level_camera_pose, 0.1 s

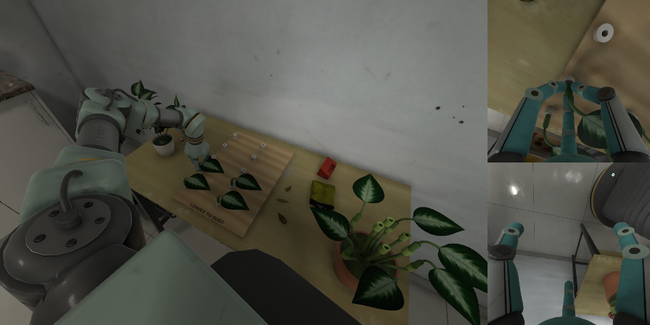R 476 499 -182, 0 100 0, -65 0 76, 142, tips 0 -82 147, 71 41 147, -71 41 147. L -189 647 597, -6 100 3, 87 3 50, 10, tips 0 13 147, 11 -6 147, -11 -7 147. Base. Head 40 46. Camera 700, 0 72 69, 100 0 0
R619625204500600500435500576142t500500500i500500500m500500500 L453662399494600503587503550010t500500500i500500500m500500500 B500500500 E500500

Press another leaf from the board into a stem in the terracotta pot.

L453662399494600503587503550000t500493496i490506494m510506494
